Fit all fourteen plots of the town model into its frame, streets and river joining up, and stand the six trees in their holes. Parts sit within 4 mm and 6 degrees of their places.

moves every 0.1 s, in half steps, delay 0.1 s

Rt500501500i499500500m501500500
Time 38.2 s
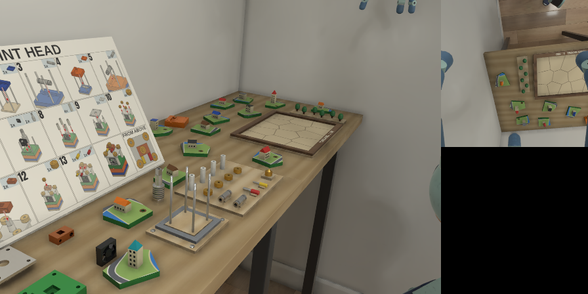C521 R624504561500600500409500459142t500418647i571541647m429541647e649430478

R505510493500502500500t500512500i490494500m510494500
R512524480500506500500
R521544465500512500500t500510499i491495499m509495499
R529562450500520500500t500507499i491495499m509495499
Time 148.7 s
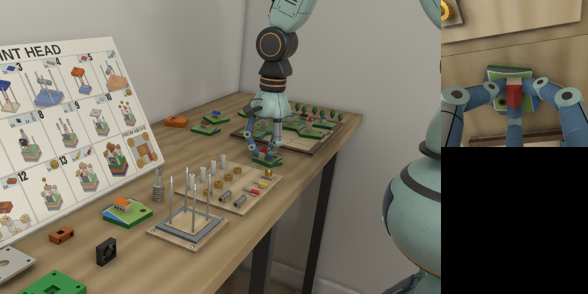C521 R533588477500600499463501593016t500483647i514508647m487507647e565447458

Ri489493494
R500496500i490493495m508496496
R500478500t500508497
R501454502i491492495
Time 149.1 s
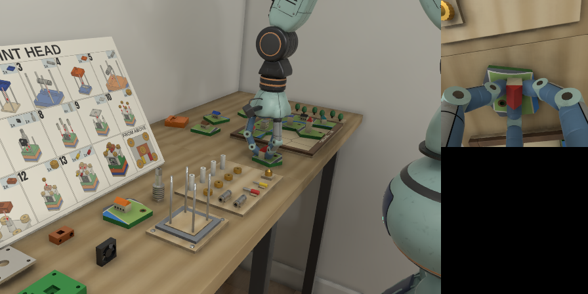C521 R533586477500600499463501593015t500484646i513509647m488507646e566446458

R503428510
R509412526500496500500
R523432563500492500500
R539466598500492500500
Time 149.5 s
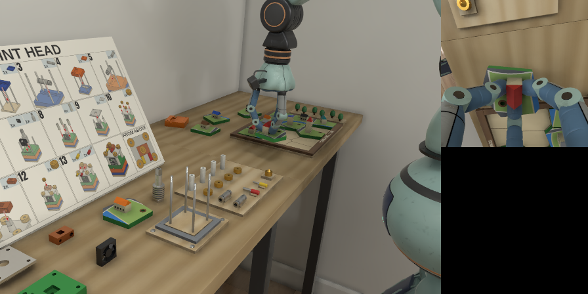C521 R536571484500600500460500592015t500484647i514508647m488507646e578438454

R545488618499490498500
R546498620500488497500
R545504621502488499500
R544514614502490499500
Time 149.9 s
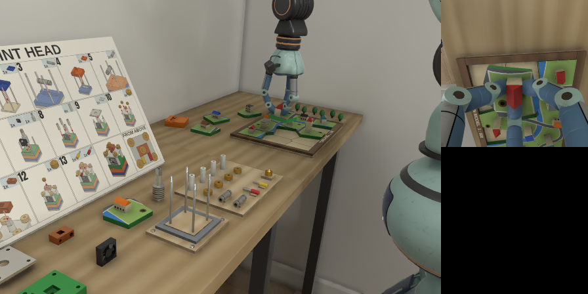C521 R546569510500600499453501588015t500484647i514508647m488507646e580441464

R534544586502492499500i491491494m507495496
R522570555
R509568524502498499500
R502548506
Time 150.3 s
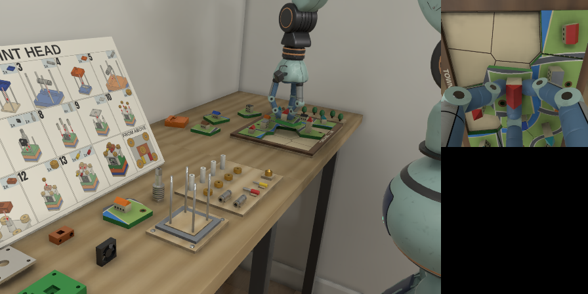C521 R551580523501600499449502586015t500483647i514508647m488507646e577449477

R500524500
hold
R500502500
Rm507496497
hold
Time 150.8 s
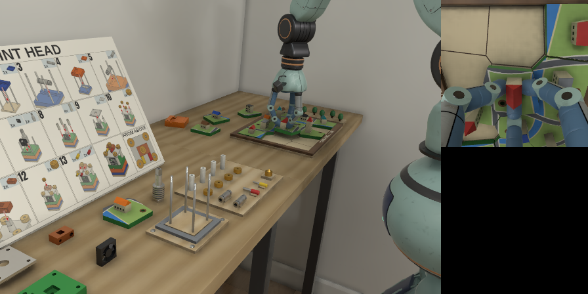C521 R551584523501600499449501586015t500483647i514508647m488507646e576451479

R500500500496500501500
R500500503493498501500
hold
R501504502497500500500
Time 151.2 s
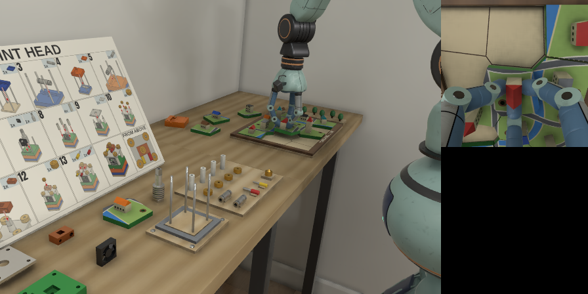C521 R551584523501600496448504586015t500483647i514508647m488507646e576452480

R500506500
R500508500
R498508501t500509496i492490495m506496497
R500510503
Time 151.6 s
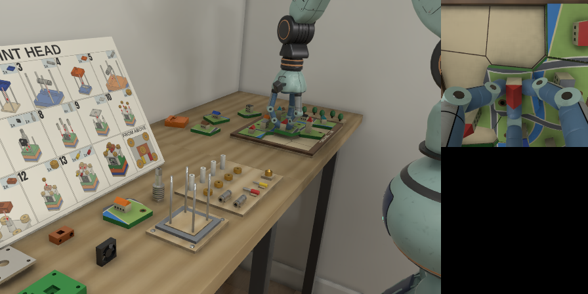C521 R551585523501600495449504586015t500483647i514508647m488507646e576453481

R501510504
R502508506
R501506504
hold
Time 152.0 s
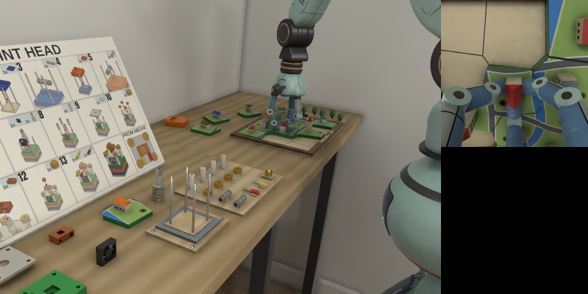C521 R552587524501600495449504586015t500483647i514507647m488507646e575454482

hold
Rt500507497i493493496m504498498
Rt500502499i498498499m501499499
Rt500499500i501500500m499501500
Rt500497500i503502500m497502500
Rt500495500i505502500m496502500
Rt500493499i507504499m492504500
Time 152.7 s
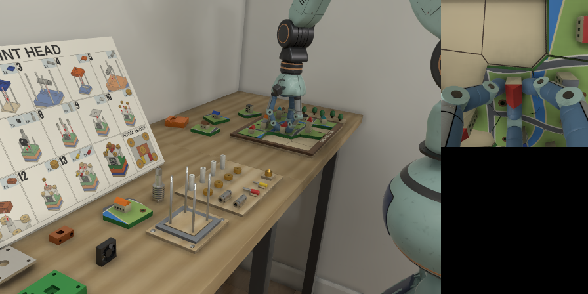C521 R552587525501600495449504586020t500480647i516509647m486508646e575454482

Rt500496500i507504500
R500502500i506504500m494504501
R500498500i501501500m496503501
R500478500m496503502
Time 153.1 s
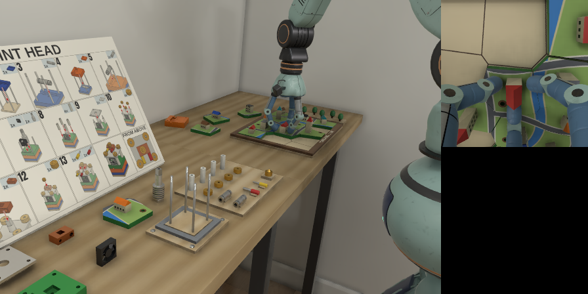C521 R552587524501600495449504586032t500476647i522512646m480511646e575454482

R498452504m498501501
R491424518501498502500i499500501m501500500
R482412538
R466434575503496500500
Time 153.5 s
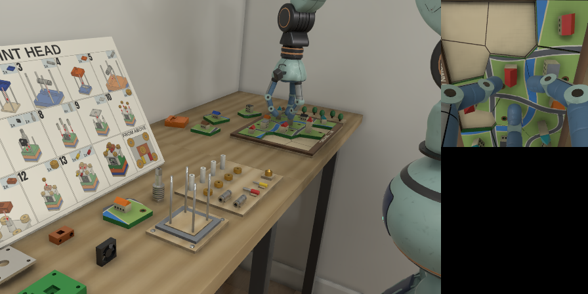C521 R550572529500600496448503585033t500476647i522512647m479513647e579448477

R450472606i499500500
R444492621503496500500
R444496624503494500500
R447496616506494501500
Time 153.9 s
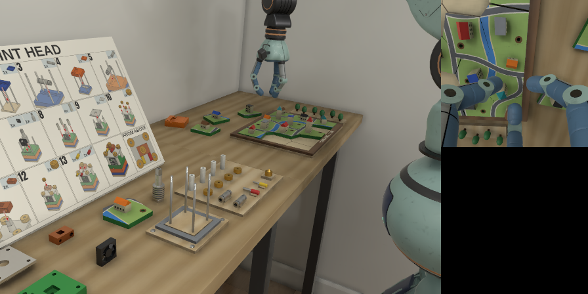C521 R538568554500600497445502583032t500476647i521512647m479512647e574461489

R450498606
R461498581
R473500556503498500500
R487500526
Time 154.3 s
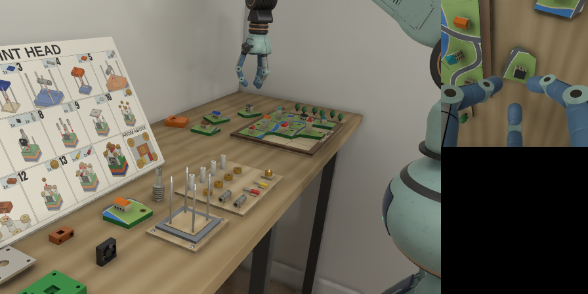C521 R530567571501600499444501583032t500476647i521512647m479512647e570475498

R496500508
hold
hold
R500518500500494500500
R503538500500486500500
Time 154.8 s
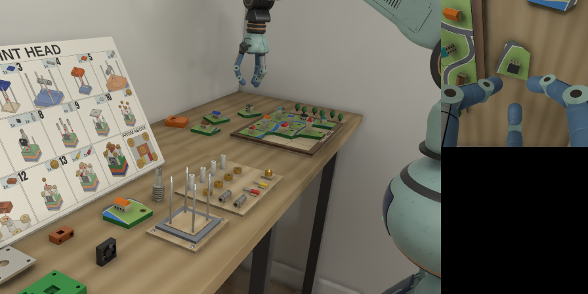C521 R529567573500600500443500582032t500476647i521512647m479512647e569479500

R503556500500476500500
R503564500501470502500
R503566500501474502500
R501556502500482500500
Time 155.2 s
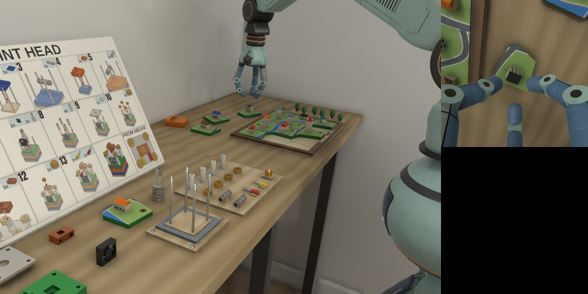C521 R530580573500600500429500570032t500476647i521512647m479512647e568484503

R500544500
R500530500
R500514500
hold
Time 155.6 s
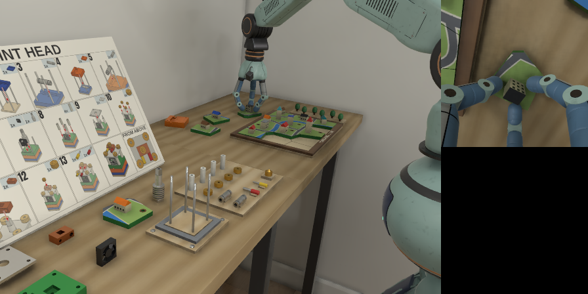C521 R530588573500600500425500566032t500476647i521512647m479512647e568488504

R500500500
hold
Rt500506500i495497500m504497500
hold
Rt500506500i495497500m505497500
Rt500506500i495497500m505497500
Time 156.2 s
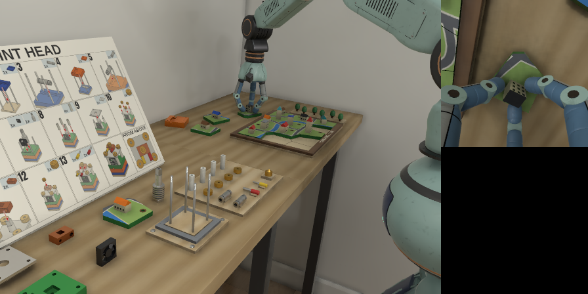C521 R530588573500600500425500566023t500481647i517510647m482510647e568488504

Rt500506500i495497500m505497500
Rt500506500i495497500m505497500
Rt500502499i496497498m504498498
Rt500505497i492495495m508496495
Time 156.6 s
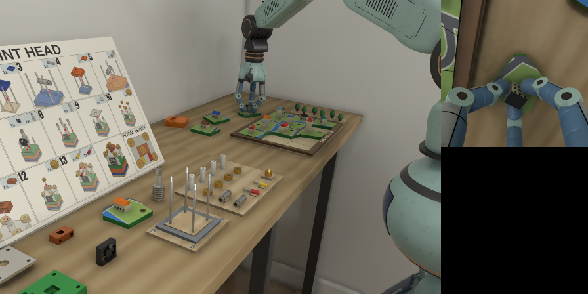C521 R530588573500600500425500566016t500485648i514509648m485508648e568488504

R500498500t500507495i489493493m511494493
R500480500i489495494
R502458499m509495495
R505432493500508500500
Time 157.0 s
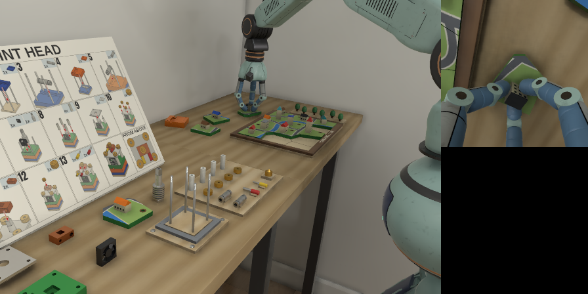C521 R530586573500600500425500566014t500486646i514507647m487507646e568486503

R510416484500518500500
R526430456500532500500m510496495
R543458426500542500500
R550480415500548500500
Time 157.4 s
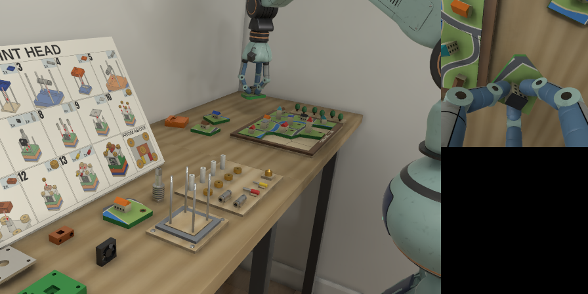C521 R533572568500600501435500576014t500486646i514508647m486507646e571474498

R551494414497552500500
R550500415497556500500
R548500417499556498500
R548500414499558498500
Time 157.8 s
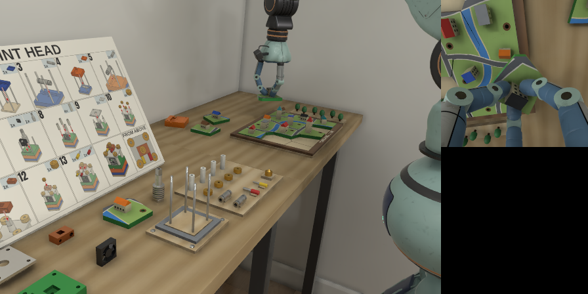C521 R545569547499600501474499597014t500486646i514508647m486507646e578453483

R550500415499556498500
R550500415500554500500
R550500413498554501500
R552504411497550500500
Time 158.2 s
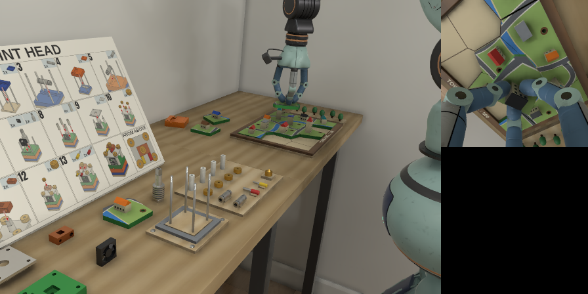C521 R556569528499600501517499599014t500486646i514508647m486507646e584443471

R550516415499544498500
R536544437499534498500
R521566462499524498500i489495494m510497495
R507560486
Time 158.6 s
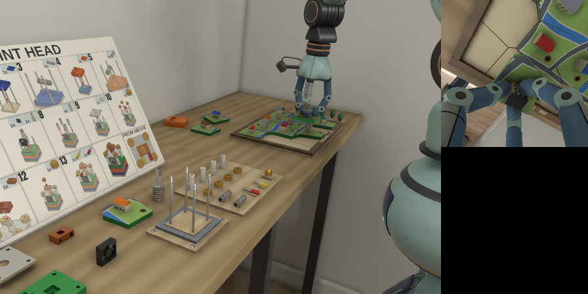C521 R565574512500600501544499590014t500486646i514508647m486507646e586440467

R503542497500502500500
R502522499
R500506500
hold
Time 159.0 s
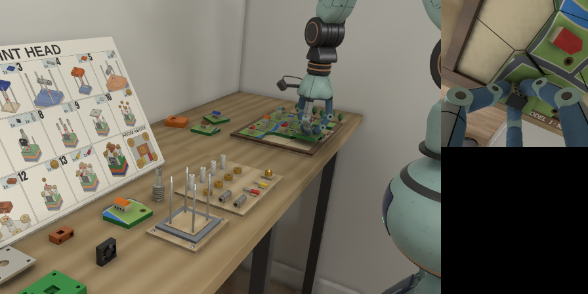C521 R566584511500600501548499588014t500486646i514508647m486508646e582444473

hold
hold
R497500500500502500500t500505498i489496494
R496500498
R496502498
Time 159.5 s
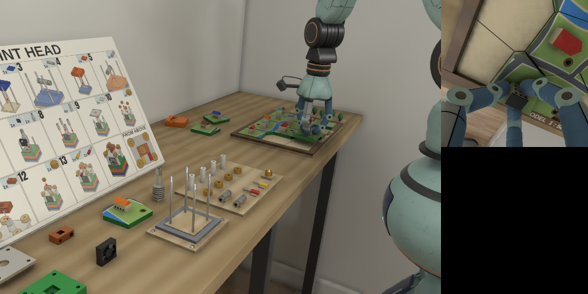C521 R565584511500600501549499587014t500486646i514508646m486508646e582444473

hold
R500504500
R500506500500498500500
R501510502
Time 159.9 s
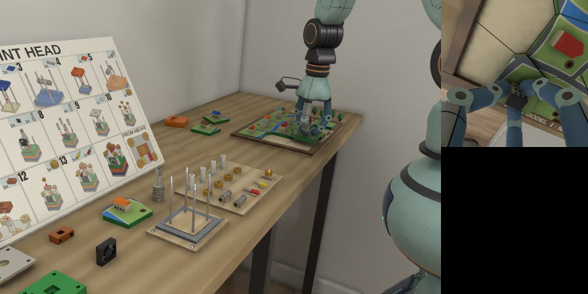C521 R565585510500600501549499587014t500486646i514508646m486508646e582445473

R503510503
R504508505
R504506505
R501506502
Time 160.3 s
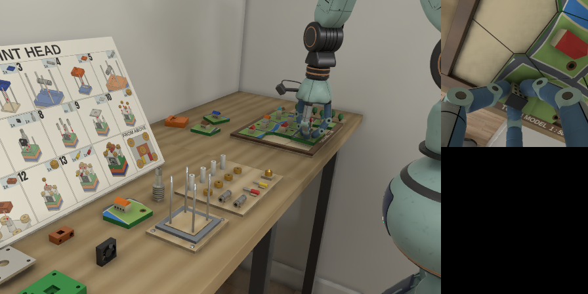C521 R566587511500600501548499588014t500486646i514508646m486508646e581446475

hold
Rm511497495
hold
hold
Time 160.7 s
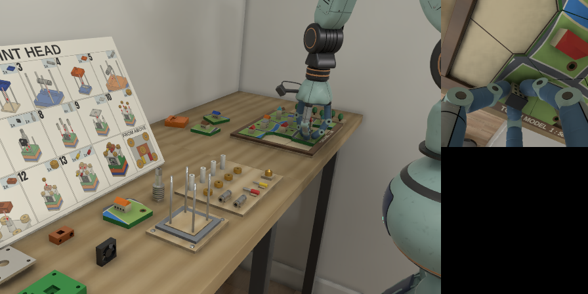C521 R566587511500600501548499588014t500486646i514508646m487508646e581447475

Rt500502499i494498498m506498498
Rt500499500i499500500m500499500
Rt500498500i502501500m498501500
Rt500496500i503502500m496502500
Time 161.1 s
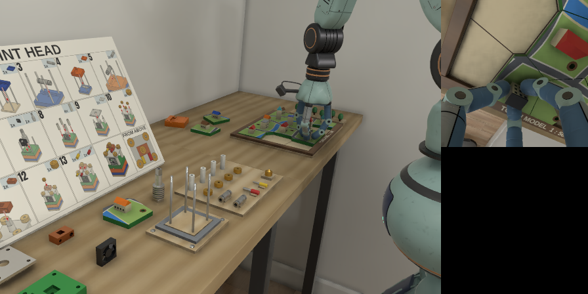C521 R566587511500600501548499588017t500485646i515509647m485508647e581446475

Rt500492500i506504500m494504500
Ri506503500m494504500
Ri504502500m497502500
Rm499501500
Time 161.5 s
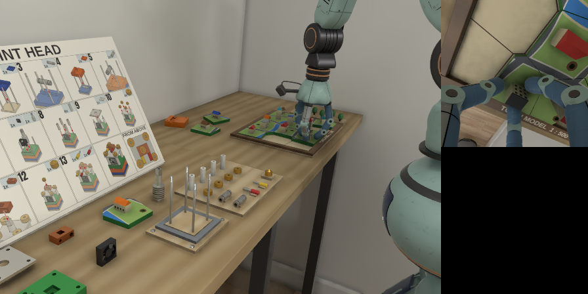C521 R566587511500600501548499588031t500477646i521512647m479512646e581446475

R500488500
R500466500t500499500
R496442501500492500500
R486422501500476500500
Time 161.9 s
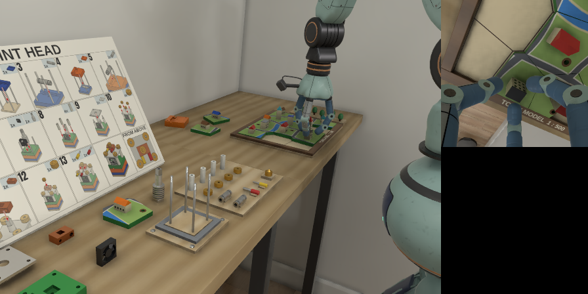C521 R566582511500600501547499588031t500476646i521512647m479512646e582444473

R462428508500460500500
R435454512499448498500
R417476516499438498500
R415492516498432501500
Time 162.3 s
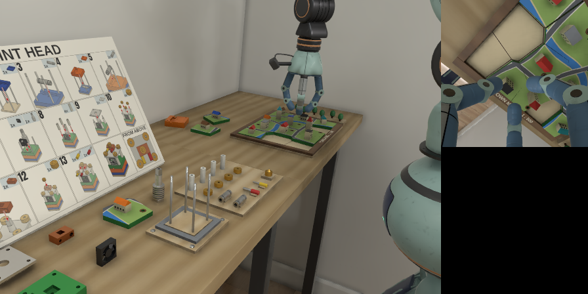C521 R553569514500600501509499600032t500476646i521512647m479512646e583440465

R419498515498430501500
R419498515500430500500
R420498513500430500500
R420498513498428501500
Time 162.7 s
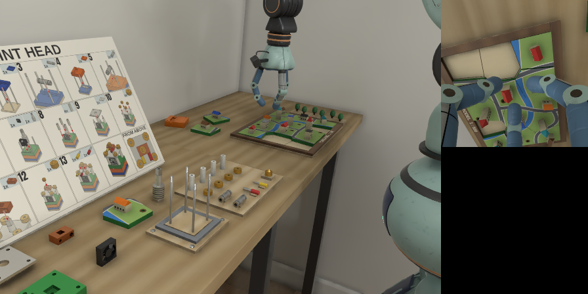C521 R535568517501600500457500590032t500476646i521512647m479512646e575445468

R422498515500428503500
R423498514500430503500
R420498513500432500500
R416498514500432500500
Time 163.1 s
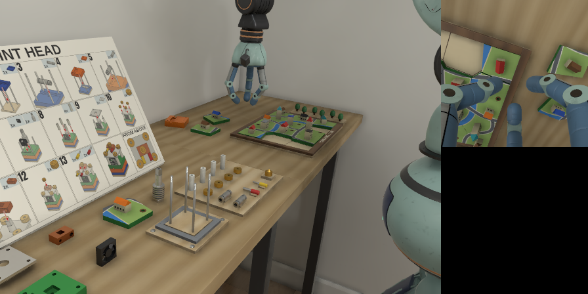C521 R517568520500600500416500555032t500476646i521512647m479512646e566452472

R416498517500438503500
R417498516500446503500
R428498513501456502500
R445498509501472502500
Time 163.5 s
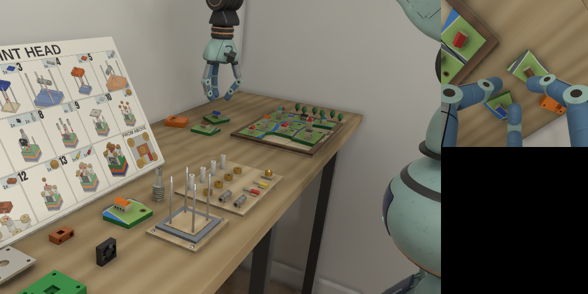C521 R500567524500600500401500516032t500476646i521512647m479512646e557462475

R467500507501486502500
R487500503
R497500500
R500500500500500500500
